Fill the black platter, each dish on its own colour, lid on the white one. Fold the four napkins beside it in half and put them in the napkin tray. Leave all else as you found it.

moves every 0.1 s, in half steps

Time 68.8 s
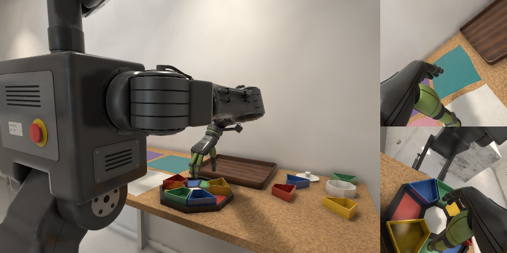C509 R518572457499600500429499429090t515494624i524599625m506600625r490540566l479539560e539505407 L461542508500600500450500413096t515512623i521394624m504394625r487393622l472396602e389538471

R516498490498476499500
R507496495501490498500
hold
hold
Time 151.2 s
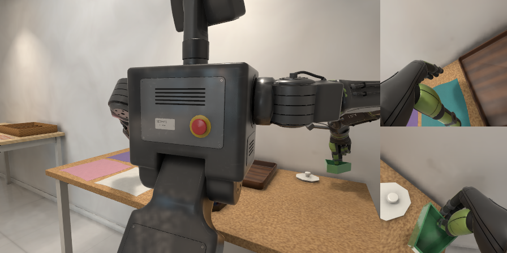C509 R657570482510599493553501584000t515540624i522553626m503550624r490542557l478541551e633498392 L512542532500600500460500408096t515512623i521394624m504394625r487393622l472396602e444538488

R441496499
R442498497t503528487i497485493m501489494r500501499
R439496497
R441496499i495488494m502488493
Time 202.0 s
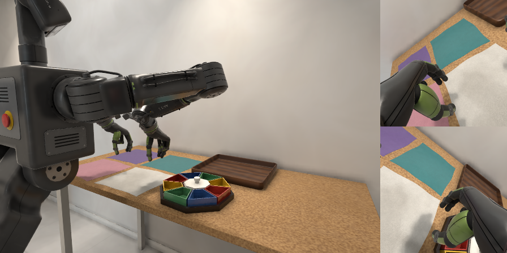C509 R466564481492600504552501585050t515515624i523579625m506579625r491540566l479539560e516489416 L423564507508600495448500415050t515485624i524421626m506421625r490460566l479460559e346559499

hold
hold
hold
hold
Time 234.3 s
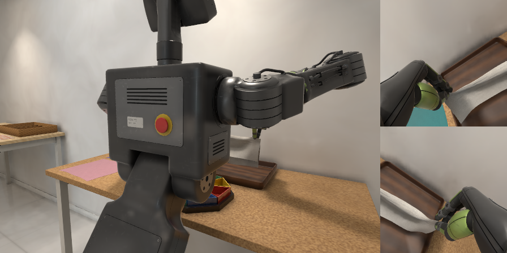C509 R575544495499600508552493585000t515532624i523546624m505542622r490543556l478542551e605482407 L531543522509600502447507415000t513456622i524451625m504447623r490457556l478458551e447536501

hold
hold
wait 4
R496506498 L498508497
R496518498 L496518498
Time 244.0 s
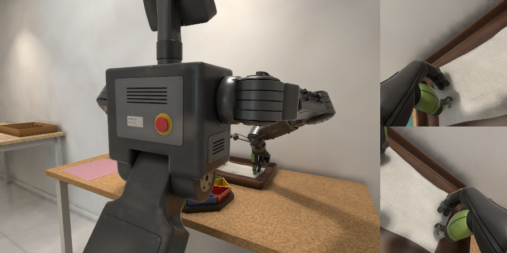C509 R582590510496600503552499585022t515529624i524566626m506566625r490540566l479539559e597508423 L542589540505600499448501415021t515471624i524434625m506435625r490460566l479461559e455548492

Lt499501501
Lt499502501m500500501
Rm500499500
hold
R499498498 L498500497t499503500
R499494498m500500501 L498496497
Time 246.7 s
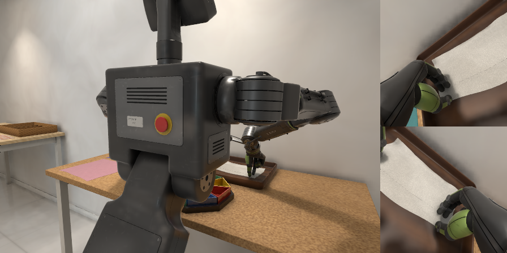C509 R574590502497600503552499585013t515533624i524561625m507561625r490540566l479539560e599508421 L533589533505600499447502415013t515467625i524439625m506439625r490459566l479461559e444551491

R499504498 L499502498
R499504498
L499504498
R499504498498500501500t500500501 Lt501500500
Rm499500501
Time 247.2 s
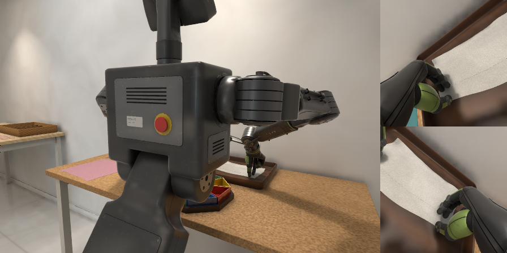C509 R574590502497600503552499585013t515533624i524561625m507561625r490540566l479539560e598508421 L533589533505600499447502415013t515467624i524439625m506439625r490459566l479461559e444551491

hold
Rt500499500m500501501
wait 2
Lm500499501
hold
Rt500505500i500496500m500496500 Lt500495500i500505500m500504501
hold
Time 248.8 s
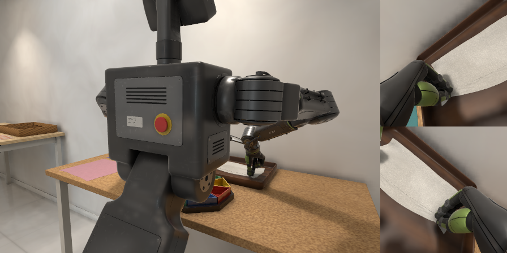C509 R573590502497600503552499585000t515542625i525550625m506549625r490540566l479539560e598508421 L533589533505600499447502415000t514459625i525451625m506452625r490459566l479461559e445551491

R501504497t501512496i497495498m500496498r500500499l500500499 Lt503474489i496511495m499510494r500500497l500500498
Rt502527489i495489495m499489493r500500497l500500498 Lt505462480i494517492m498515490
Rt504538480i494483492m498484489l501500497 Lt505463480i493517492m499516490r500500497l500500497
Rt505538480r500500497 Lm500512492r500500497
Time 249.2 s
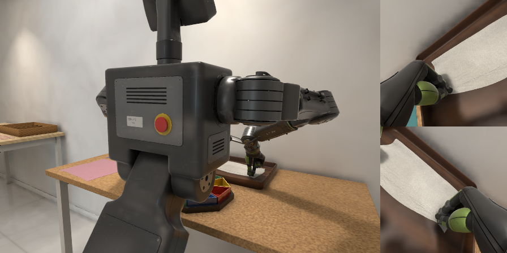C509 R573590502497600503552499585000t515545625i523549625m505547624r491540564l479539558e598508421 L533589533505600498447501415000t515450623i524452625m505456623r490459563l479460557e445551491

Ri495482491r500500497l501501497 Lm499512492r500500497l501499498
Rt505534481 L499502498r500500497l501499498
Rr499500497l500500498 Lr500500497l500499498
R501504497r499500497l500500498 Ll500500498
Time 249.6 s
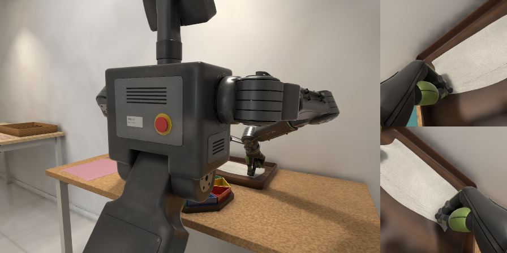C509 R573590502497600503552499585000t515547624i524549625m505547624r490540560l479540555e598508421 L533589533505600499447502415000t516450623i525453625m506456623r490460559l479459554e444551491

Rl500500498 Lr500499497l500500498
Rr500501498l500501498 L499504498l500499498
hold
Rr500501499l500501499 Lr499499499l500499499
Rr500501499l500501499
Lr499498499
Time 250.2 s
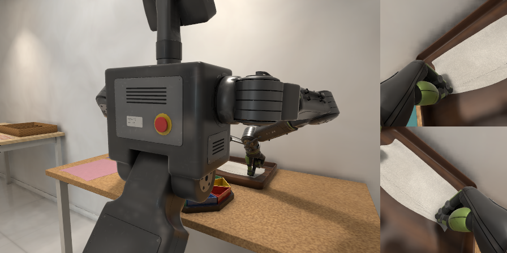C509 R573590502497600503552499585000t515547624i524549625m505547624r490542557l478542551e598508421 L533589533505600499447502415000t516450623i525453625m506456623r490457556l478458551e444551491

Rr500501499l500501499
Rr500501499
Rr500502499
L499502498
R501500497 L499500498
R501496497 L499496498
R501492497 L498490497
R501486497 L498484497
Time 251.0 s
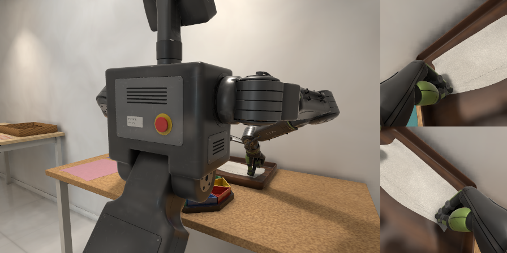C509 R574590502497600503552499585000t515547624i524549625m505547624r490543556l478542551e599508421 L533589533505600498447501415000t516450623i525453625m506457622r489457556l478458551e444551491

R499480498 L501480497
R500478500 L501480497
R500480500501500502500 L500480496i493516492
R500482500t500497500i500501500m501504501r499499501l501499501 L498482497t500508502i499497501m501489505r500501501l500501501
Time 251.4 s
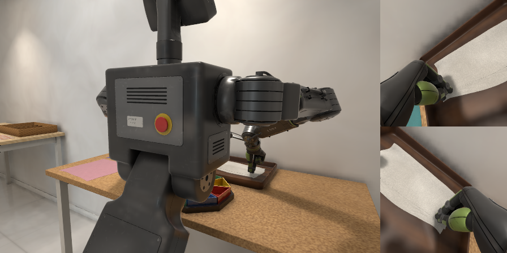C509 R574586503496600503552499585000t515547624i524549625m505547624r490543556l478542551e599506421 L533585533505600498447501415000t515449622i525453625m505460620r489457556l478458551e444550492

R500482500r500498505l501498504 L499482498r500502505l501502504
R500482500t500501499i499498499m501502500r500498506l501498505 L499482498r500502507l501502505
R500484500t500512495i498493497m499496498r500501500l500501500 L499482498t500495497i498506497m500496503r500500502l501500501
R500486500t500510496i498494498m499497499r500501497l500501498 L499484498t499497498i499505498m500495504r500499497l500499498
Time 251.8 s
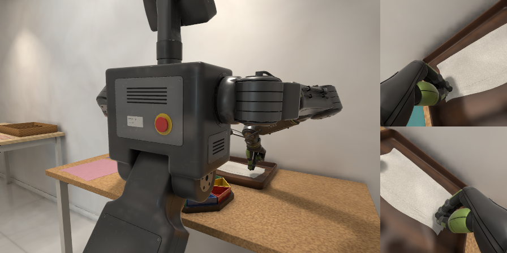C509 R574583503496600503552499585000t516545624i524551626m506549624r490542560l479540554e600504420 L533582533505600498447501415000t515449622i525450626m505459620r490459561l479460555e444549492

R501490497t500503498i499498499m499500500 L499488498t499501499i500502499m499493505r500499497
R501492497t500500499i500498499m500502500 L499492498t498505501i500499501m499492506r500499497l500499498
Rr500499502l500500501 Lt498505500r500500499l501500500
Rt500502499m500501501l500499502 Li500500501r500500501
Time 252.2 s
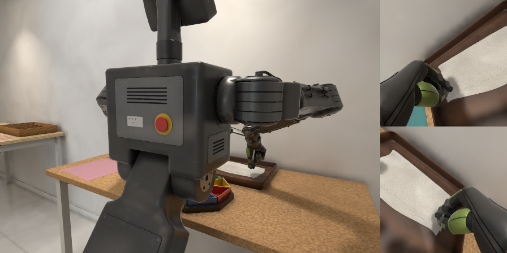C509 R574581503496600503552499585000t516544623i525551625m505549624r490542558l478541552e600503420 L533580533505600499447501415000t516450621i525449626m505460620r490458557l478459552e445549493

Lt497504500r500501502l501501502
Rt500502499r500500501 Lt497504501
R497498499t500501499i499499500l501500501 L498496497t497505501i501498501m498490506r500500501
R494500501t500497500i500502500m500505501r500500502l501500502 L493494500t496509501i503493501m498487506r500500502l500500502
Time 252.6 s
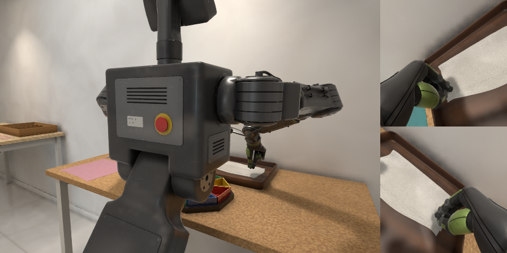C509 R574581503496600503552499585000t516544623i525552626m505549625r490541560l479540555e600503420 L533580533505600498447501415000t516451620i526449626m505460620r490458560l479460554e444549493

R489502502t500491501i501508501m499510501r500498503l500500503 L488490503t496515502i502491502m497483507r500501505l500500503
R484504505t500488501i500509500m500512501r500498504l500500503 L482488504498498501500t495519502i501489502m498481506l500500503
R481504507501500497500i500508500 L478486506i499492501m499487503r500501504
R480506510i499504500m501504500r500500502l500500502 L475484508497500499500t500506501r500500502l500500502
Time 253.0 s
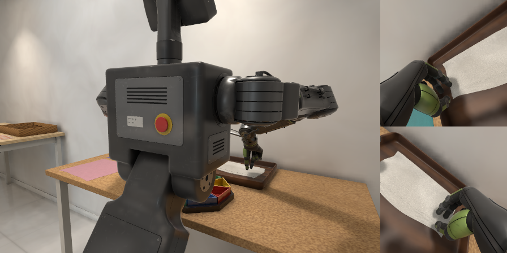C509 R571583505497600503552499585013t516533624i525561626m505561626r490539564l478540558e598504422 L529578534505600498448500415015t512469622i527437628m502440627r490460565l478460558e442548493

R480506510m501501500r500500502 L474482507t501501501i499498499m501497500
R479508508i499500500 L474482507i498501498r500500501
R479508508499500498500r500501501l501499501 L475480506t501499501m501500499l500501501
R480510510t499501501m501499500 L479478504i499501499m501500499
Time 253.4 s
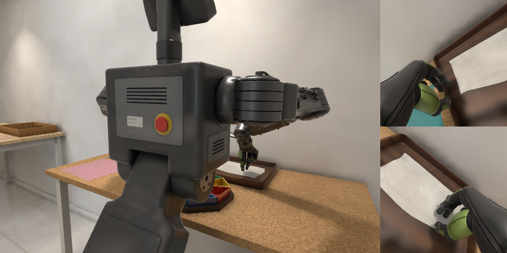C509 R567585507498600503552499585015t516532624i524561626m506562626r490540566l479540559e594506426 L524575536505600497448500415016t513469623i525438626m503438626r490460566l478460559e437546494

R484512508 L481476500t501499501i499501500m502500500
R488514503 L485476498t501499500m502500500l501500500
R494514501 L486478497t501499500
R497510499 L491482496t502499500i499501499
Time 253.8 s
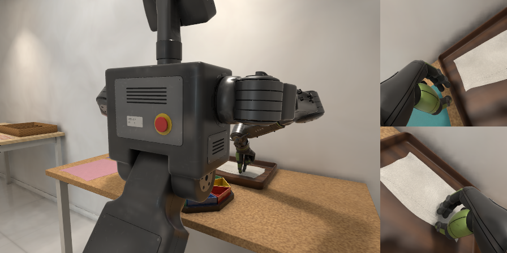C509 R564588509498600503552499585013t515533625i524561626m507561626r490540566l479539560e592508428 L520570536505600497448500415014t514468624i524439626m506439626r490460566l479461559e434544495

R501508497 L493488497
L496492498
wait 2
L501498497
R499498498
R499500498
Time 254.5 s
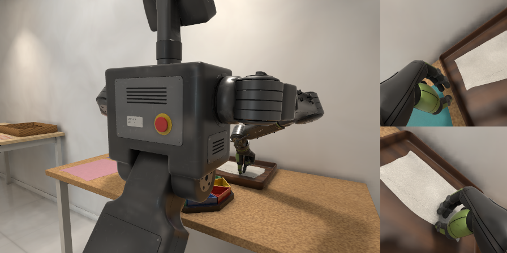C509 R564589509498600503552499585013t515533625i524561626m507561626r490540566l479539560e592509429 L519569536505600497448500415013t515467624i523440625m506439626r490460566l479461559e434544495

R501504497
R501504497
R501504497
hold
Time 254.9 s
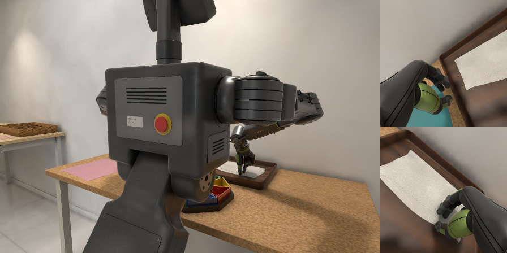C509 R564590509498600503552498585013t515533625i524561626m507560625r490540566l479539560e592509429 L519569536505600497448500415013t515467624i523440625m506439626r490460566l479461559e434544495

R501504497
Rt500500499m499501500
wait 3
Rt500501501i500497500m500499501
Rt500503501i500495500m501496501
Rt500504500i500495500
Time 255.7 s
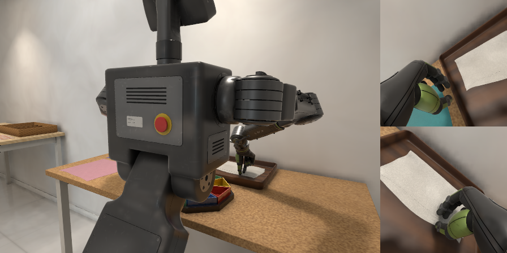C509 R564590509498600503552498585010t515533625i524558626m506559625r490540566l479539560e591510429 L519569536505600497448500415013t515467624i523440625m506439626r490460566l479461559e434544495

Rt500507500i500494500m500495500
R500504496i500494500m500495500
Rt500507499i500494499m500495500
Rt500509499i500493499m500495500
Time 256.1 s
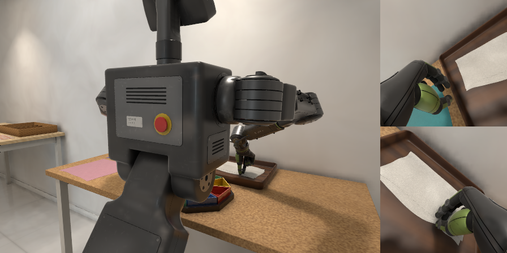C509 R564590509498600503552499585000t515537626i524551626m507553625r490540566l479539560e591509429 L519569536505600497448500415013t515467624i523440625m506439626r490460566l479461559e434544495

Rt500509499m500495500
R501502497t500509499m500495500
Rt500508498i499500500m500499499
Rt502521492i497493498m499493496r500500498l500500498
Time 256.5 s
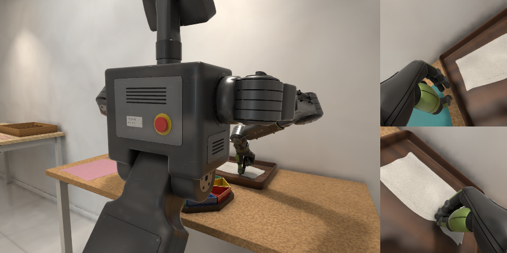C509 R564590509498600503552499585000t515541626i525549625m507548625r490540566l479539560e591509429 L519569536505600497448500415013t515467624i523440625m506439626r490460566l479461559e434544495

Rt504535484i494485493m498486491r500500497l500500497
Rt505540480i493481491m497482490
Rr500500497l501500497
R501502497t504536480r500500497
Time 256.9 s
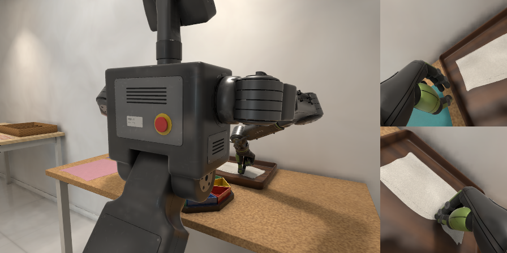C509 R564590509498600503552499585000t516546625i525548625m506545624r491540563l479539557e591509429 L519569536505600497447500415013t515467624i523440625m506439626r490460566l479461559e434544495

Rt504537480l501501498
Rr499500497l500500498
Rl500500498
Rr500501497l500500498
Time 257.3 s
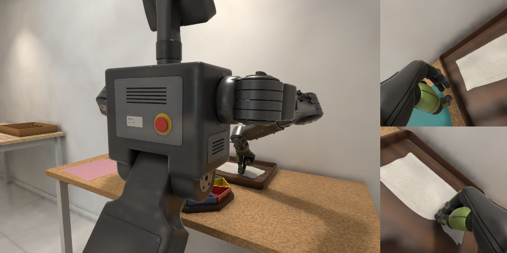C509 R564590509498600503552499585000t515546625i524548625m506545624r490540559l479539553e591510429 L519569536505600497448500415013t515467624i523440625m506439626r490460566l479461559e434544495

R501498497l500501498
Rr500501498
R501498497r499501499l500501499
R500494496r499501499l500501499
R500488496r500501499
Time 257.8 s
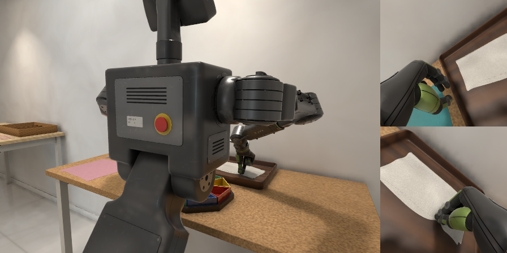C509 R564590509498600503552499585000t515546625i524548625m506545624r490541557l479541552e592509429 L519569536505600497448500415013t515467624i523440625m506439626r490460566l479461559e434544495

R501484497r500502499l500501499
R501484497m498485490
R499488498
R499490498
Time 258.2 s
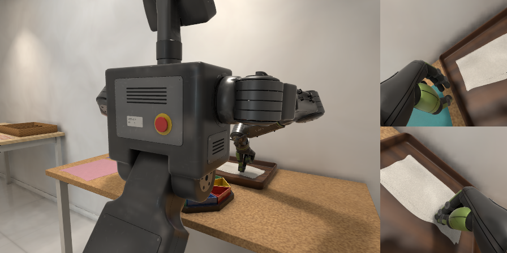C509 R564587508498600503552499585000t515546625i524548625m506545624r490543556l478542551e592508428 L519569536505600497448500415013t515467624i523440625m506439626r490460566l479461559e434544495

Rt500497500i499503501m501505501r500498504l501499503
Rr500498506l501498506
Ri499501500r500498507l501498506
Rt499501499r500499505l500499505
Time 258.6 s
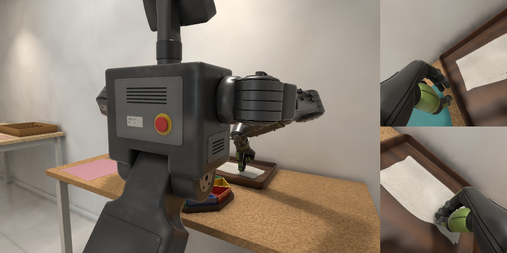C509 R564587509498600503552499585000t516543625i524551626m506548624r490541562l479540556e592507428 L519569536505600497448500415013t515467624i523440625m506439626r490460566l479461559e434544495

Rt500507497i499496498m500499499r500500501l500500501
Rm499500499r500500497l501500498
Rt500503498i499497499m499501500r500500497
Ri499498499m499502501r500500497l500500498
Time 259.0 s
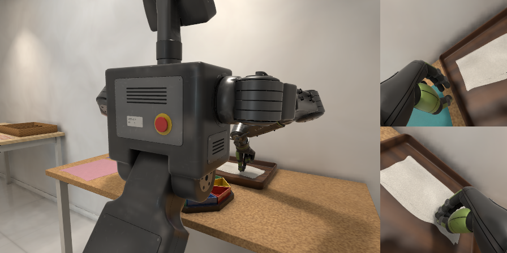C509 R564587509498600503552499585000t516544624i524551626m505548623r490541561l479540556e592507428 L519569536505600497448500415013t515467624i523440625m506439626r490460566l479461559e434544495

R502492496t500500499i500499500m500504502r500501499 L503498493499500498500t500512500i500488500m501489499
R506482494t500490501i501509501m500513503r500500502l500500501 L507498489t500515500i500484500m501485499
R512468488t500478501i501519501m500521502r500499504l500500504 L515496482
R519456481t500475500i500520500m500521500r500499505 L522496475502500499500t500506500m500494500
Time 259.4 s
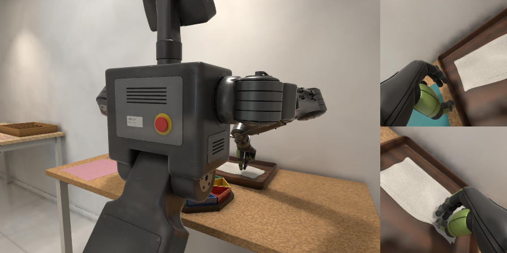C509 R565584508498600503552499585003t516539624i525556626m505557626r490541562l479539556e594505427 L520569535506600496448500415037t515479624i523427625m507427625r490460566l479461559e435545495

R525452475i499516499m500517499r500500502l500499502 L528496469
R529454471501500502500t499491500i499509499m501509500r500500502l500500501 L530496468
R533458466t499497500 L531494470503500501500
R534462463501500502500 L531496470
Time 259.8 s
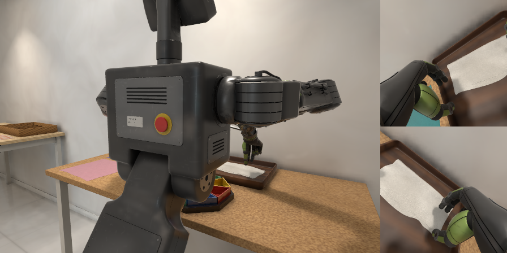C509 R570575503497600503552499585044t515517624i524576626m506576625r490540565l478539559e600499420 L526569529507600497448501415044t515483624i523424625m507424625r490460566l479461559e440546494

R530468465t500501500 L525496473
R521478473501500502500 L518496480501500502500
R511486484 L511496487
R505492492
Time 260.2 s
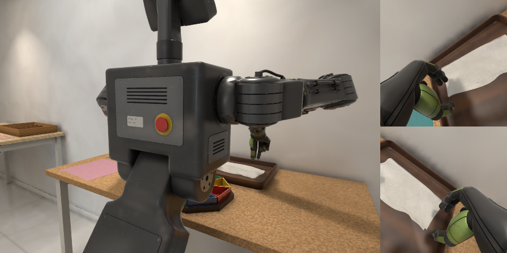C509 R576569497496600504552498585044t515517624i524577626m506577626r490540566l478539559e605496413 L532568524505600498448501415044t515483624i523424625m507424625r490460566l479461559e444547494

hold
R497498499
hold
B500502500
